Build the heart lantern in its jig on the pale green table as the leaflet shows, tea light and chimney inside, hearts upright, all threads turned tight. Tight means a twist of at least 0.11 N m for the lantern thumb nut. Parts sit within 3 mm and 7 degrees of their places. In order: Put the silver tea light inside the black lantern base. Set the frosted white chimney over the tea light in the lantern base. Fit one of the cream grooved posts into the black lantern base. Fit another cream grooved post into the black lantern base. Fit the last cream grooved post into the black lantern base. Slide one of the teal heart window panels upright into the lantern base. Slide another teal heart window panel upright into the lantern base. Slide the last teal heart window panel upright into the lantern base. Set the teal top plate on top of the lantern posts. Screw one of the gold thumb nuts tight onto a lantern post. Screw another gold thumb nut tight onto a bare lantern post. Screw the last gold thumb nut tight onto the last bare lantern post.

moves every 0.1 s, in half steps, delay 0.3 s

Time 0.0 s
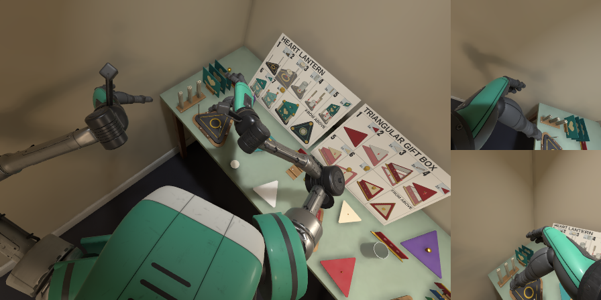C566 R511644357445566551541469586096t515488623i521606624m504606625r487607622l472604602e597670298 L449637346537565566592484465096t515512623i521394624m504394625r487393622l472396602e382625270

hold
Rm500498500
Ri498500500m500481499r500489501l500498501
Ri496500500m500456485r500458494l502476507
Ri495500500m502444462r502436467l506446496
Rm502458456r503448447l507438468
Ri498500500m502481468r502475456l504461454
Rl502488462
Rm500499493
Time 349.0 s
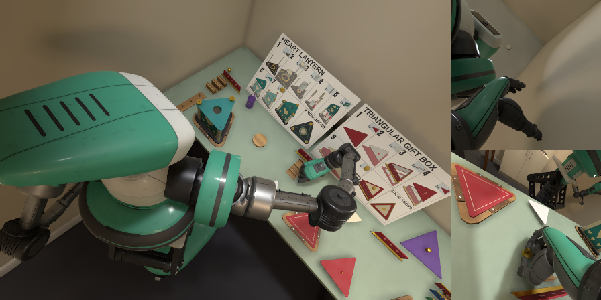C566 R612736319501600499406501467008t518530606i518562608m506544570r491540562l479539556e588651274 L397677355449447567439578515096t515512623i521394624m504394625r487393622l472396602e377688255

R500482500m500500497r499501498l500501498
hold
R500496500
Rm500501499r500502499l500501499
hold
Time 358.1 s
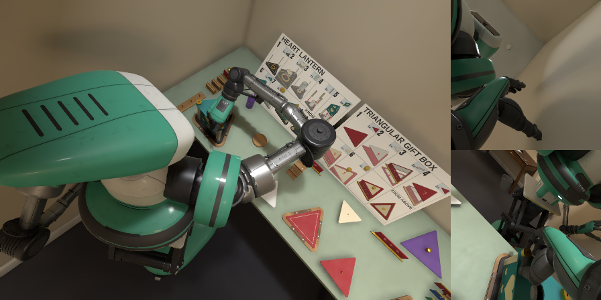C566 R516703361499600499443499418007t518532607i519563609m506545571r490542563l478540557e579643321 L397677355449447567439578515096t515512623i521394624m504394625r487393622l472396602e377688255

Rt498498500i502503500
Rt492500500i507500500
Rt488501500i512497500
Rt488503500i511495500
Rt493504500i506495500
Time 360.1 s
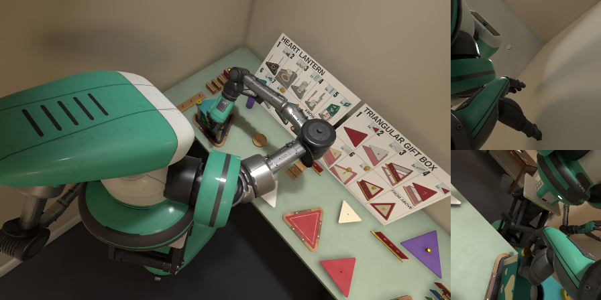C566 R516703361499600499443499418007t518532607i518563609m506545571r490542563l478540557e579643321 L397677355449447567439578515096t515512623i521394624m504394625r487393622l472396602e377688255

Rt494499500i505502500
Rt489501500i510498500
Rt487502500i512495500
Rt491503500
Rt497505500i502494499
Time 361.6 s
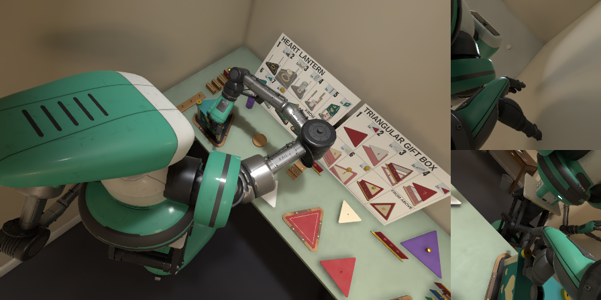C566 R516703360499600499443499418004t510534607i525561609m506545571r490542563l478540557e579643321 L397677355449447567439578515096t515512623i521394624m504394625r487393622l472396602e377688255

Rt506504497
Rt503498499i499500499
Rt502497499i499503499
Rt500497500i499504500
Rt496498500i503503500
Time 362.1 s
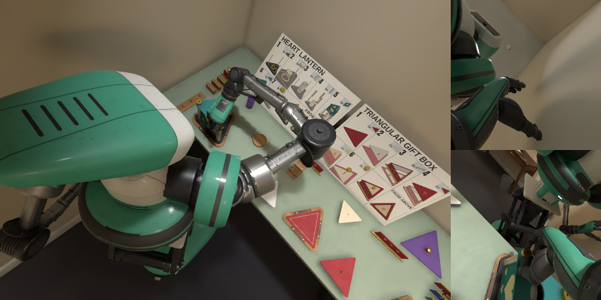C566 R515703361499600499443499418008t519531607i518563609m506545571r490542563l478540557e579643321 L397677355449447567439578515096t515512623i521394624m504394625r487393622l472396602e377688255

Rt490500500i508500500
Rt487502500i512496500
Rt489503500i510495500
Rt495504500i504494499
Rt501506499i499494498
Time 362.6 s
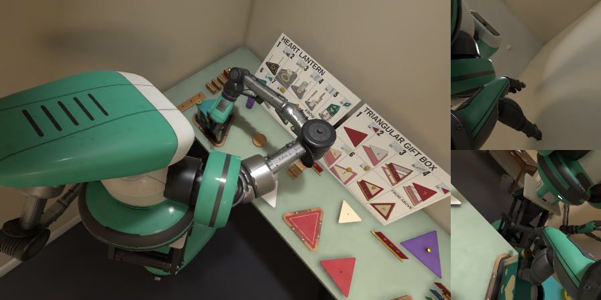C566 R516703360499600499443499418012t513528606i523566609m506545571r490542563l478540557e579643321 L397677355449447567439578515096t515512623i521394624m504394625r487393622l472396602e377688255

Rt505508499i496493498
Rt505506499
Rt504504499i496496499
Rt505503499
Rt505502498i495497498
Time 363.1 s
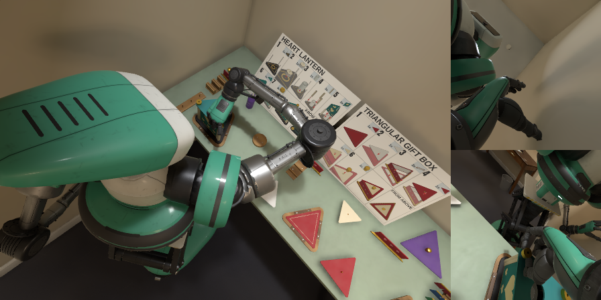C566 R516703360499600499443499418002t508534606i529559608m506545571r490542563l478540557e579643321 L397677355449447567439578515096t515512623i521394624m504394625r487393622l472396602e377688255

Rt507502498i495497498
Rt508502498i495497498
Rt508503498i495496498
Rt507503498i495495498
Rt506504498
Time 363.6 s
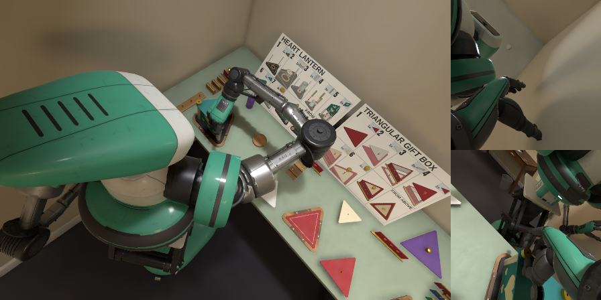C566 R516703361499600499443499418005t511533607i524562609m506545571r490542563l478540557e579643321 L397677355449447567439578515096t515512623i521394624m504394625r487393622l472396602e377688255

Rt503498499i498499499
Rt502498499i499502499
Rt501497499i499504499
Rt499498500i502503500
Rt493499500i506501500
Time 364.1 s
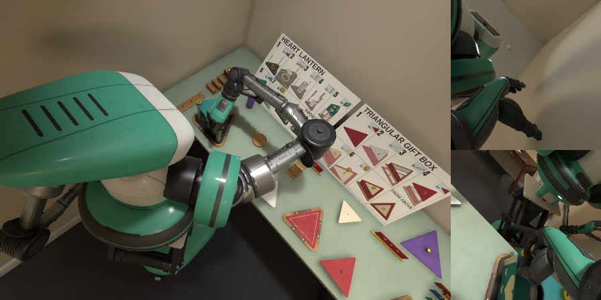C566 R515703360499600499443499418009t519530607i518563609m506545571r490542563l478540557e579643321 L397677355449447567439578515096t515512623i521394624m504394625r487393622l472396602e377688255

Rt488501500i511498500
Rt487503500i511496500
Rt492504500i507495500
Rt498505500i501494499
Rt504507499i497492498
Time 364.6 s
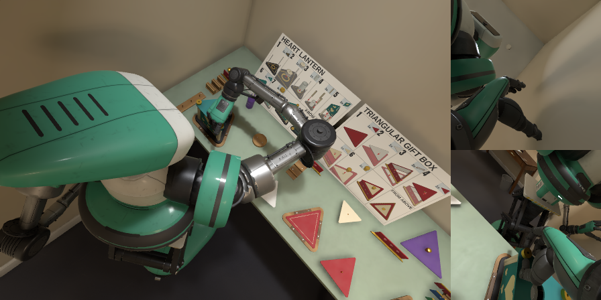C566 R516703360499600499443499418011t511529606i526566608m506545571r490542563l478540557e579643321 L397677355449447567439578515096t515512623i521394624m504394625r487393622l472396602e377688255

Rt505507499i496492498
Rt505504499i496495499
hold
Rt505503498i495497498
Rt506503498i495497497
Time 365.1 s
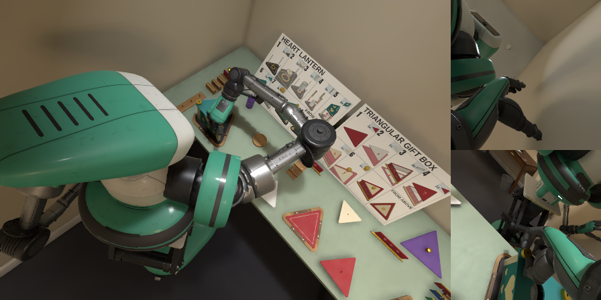C566 R516703360499600499443499418002t508534607i529558608m506545571r490542563l478540557e579643321 L397677355449447567439578515096t515512623i521394624m504394625r487393622l472396602e377688255

Rt508503498i495497497
Rt508502498i495496498
Rt508503498i495495498
Rt507503498
Ri498494497
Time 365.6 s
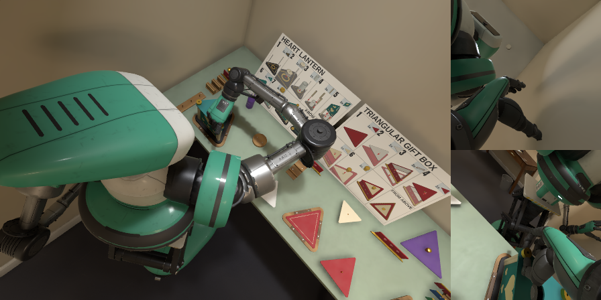C566 R516703361499600499443499418005t512533607i523562609m506545571r490542563l478540557e579643321 L397677355449447567439578515096t515512623i521394624m504394625r487393622l472396602e377688255

Rt503498499i499501499
Rt502497499i499504499
Rt500497499
Rt495499500i504502500
Rt489501500i509499500
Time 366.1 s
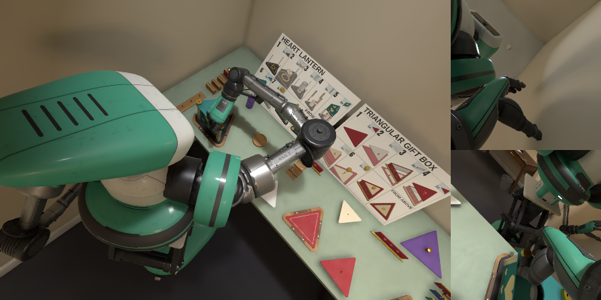C566 R515703360499600499443499418009t519530607i518564609m506545571r490542563l478540557e579643321 L397677355449447567439578515096t515512623i521394624m504394625r487393622l472396602e377688255

Rt487502500i512496500
Rt490503500i509495500
Rt496504500i503494500
Rt502507499i498493498
Rt505508499i496493498
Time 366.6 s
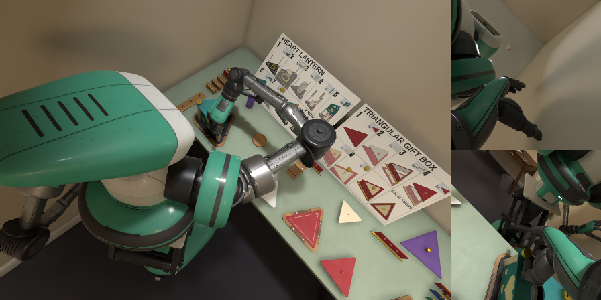C566 R516703360499600499443499418010t508529606i528564608m506545571r490542563l478540557e579643321 L397677355449447567439578515096t515512623i521394624m504394625r487393622l472396602e377688255

Rt505505499i496495498
hold
Rt505503499i496496498
Rt506502499i495497498
Rt507502498i495497498
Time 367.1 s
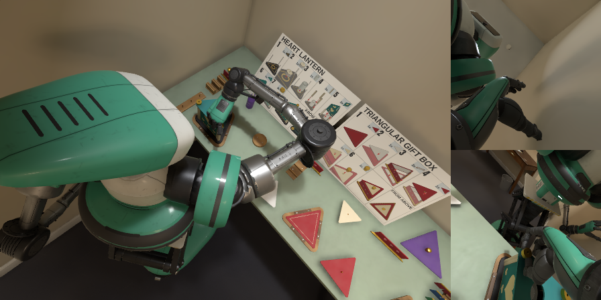C566 R516703360499600499443499418002t508534607i528559608m506545571r490542563l478540557e579643321 L397677355449447567439578515096t515512623i521394624m504394625r487393622l472396602e377688255

Rt508503498i495497498
Rt508503497i495495497
Ri495495497
Rt506504497
Rt503498499i499499499
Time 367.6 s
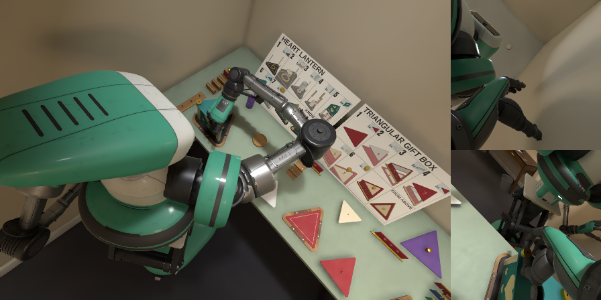C566 R516703361499600499443499418006t514533607i522563609m506545571r490542563l478540557e579643321 L397677355449447567439578515096t515512623i521394624m504394625r487393622l472396602e377688255

Rt502497500i500502500
Rt501497500i500503500
Rt497498500i502503500
Rt492500500i507501500
Rt487501500i511497500
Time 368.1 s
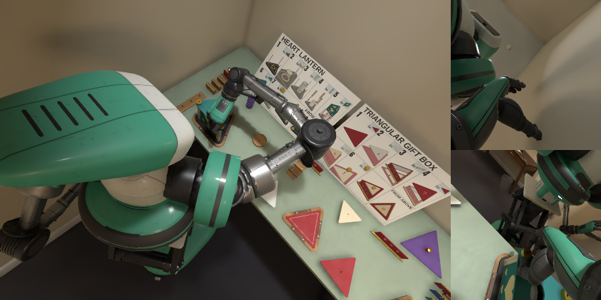C566 R516703360499600499443499418010t520529607i518565609m506545571r490542563l478540557e579643321 L397677355449447567439578515096t515512623i521394624m504394625r487393622l472396602e377688255

Rt488503500i511496500
Rt493504500i505495499
Rt500506499i500494498
Rt504507499i496492498
Rt506506499
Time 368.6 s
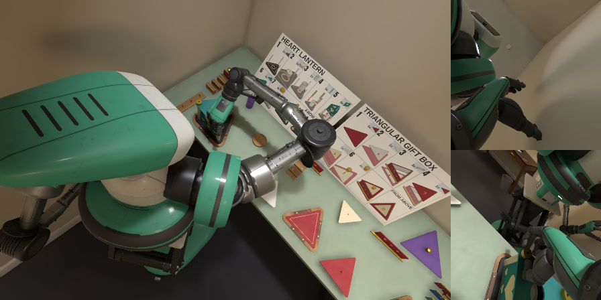C566 R516703360499600499443499418009t506530607i530563609m506545571r490542563l478540557e579643321 L397677355449447567439578515096t515512623i521394624m504394625r487393622l472396602e377688255

Ri497495499
Rt505503499i496496498
Rt505503498i495497498
Rt507502498i495497498
Rt508503498i495497498
Rt508503498i495496498
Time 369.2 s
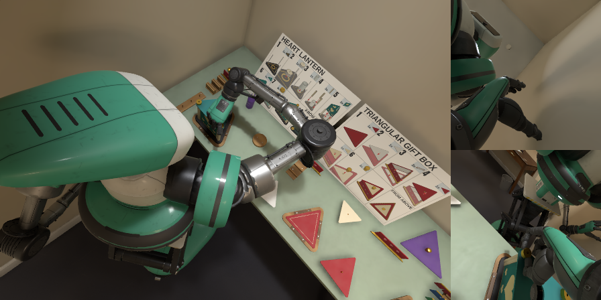C566 R516703360499600499443499418003t508534607i528559609m506545571r490542563l478540557e579643321 L397677355449447567439578515096t515512623i521394624m504394625r487393622l472396602e377688255

Rt507503497i495495497
Rt506504497
Rt504499499i498499499
Rt503498499i499501499
Rt502497499i499504499
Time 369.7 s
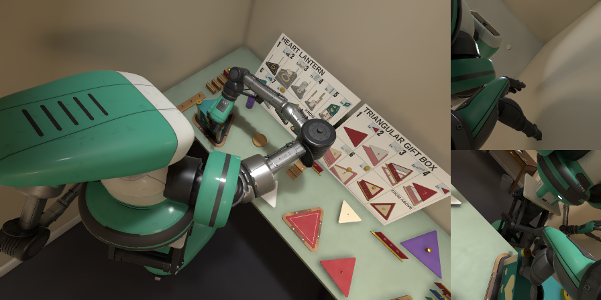C566 R516703361499600499443499418007t516532607i520563609m506545571r490542563l478540557e579643321 L397677355449447567439578515096t515512623i521394624m504394625r487393622l472396602e377688255

Rt499497500i500503500
Rt494499500i505501500
Rt489501500i510498500
Rt487503500i512496500
Rt491503500i508495500
